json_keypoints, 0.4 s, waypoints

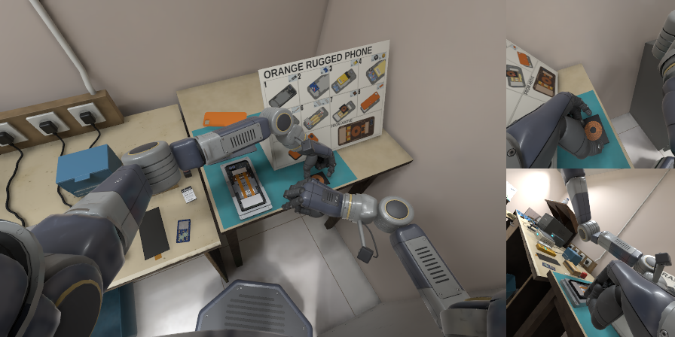R 355 -53 64, 15 65 -74, 16 73 67, 0, tips 21 44 80, 17 47 124, 6 43 74, -10 40 66, -22 39 60. L 477 -155 28, -37 -20 -91, -47 88 -1, 34, tips 15 -13 124, 15 -80 125, 6 -43 74, -10 -40 66, -21 -39 60. Base. Head 6 56. Camera 104 6 603, 55 6 -83, 11 -99 0
{"right": {"points": [337.1, -131.1, 153.5, 353.1, -60.1, 57.6, 356.2, -45.6, 71.0], "thumb": [21.1, 43.8, 80.3], "index": [17.4, 46.5, 124.1], "middle": [5.8, 43.4, 74.1], "ring": [-10.2, 40.3, 66.1], "little": [-22.3, 38.7, 59.9]}, "left": {"points": [521.7, -130.3, 137.0, 464.7, -131.0, 28.1, 489.8, -178.2, 28.4], "thumb": [15.0, -13.4, 124.4], "index": [14.8, -80.4, 125.4], "middle": [6.2, -43.3, 74.1], "ring": [-9.7, -40.3, 65.7], "little": [-21.1, -39.3, 59.7]}, "base": [0.0, 0.0, 0.000], "head": [0.106, 0.979]}

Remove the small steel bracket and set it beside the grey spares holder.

{"right": {"thumb": [21.2, 44.4, 80.8], "index": [16.7, 47.9, 124.5], "middle": [5.8, 42.9, 74.6], "ring": [-10.2, 40.3, 66.0], "little": [-22.3, 38.7, 59.8]}, "left": {"points": [518.9, -123.3, 150.1, 463.6, -127.3, 41.2, 485.3, -168.1, 41.5], "thumb": [15.0, -18.4, 124.4], "index": [14.8, -75.4, 125.4], "middle": [6.2, -43.4, 74.2], "ring": [-9.7, -40.2, 65.7], "little": [-20.8, -39.4, 59.8]}, "base": [0.1, 0.0, 0.000], "head": [0.103, 0.977]}
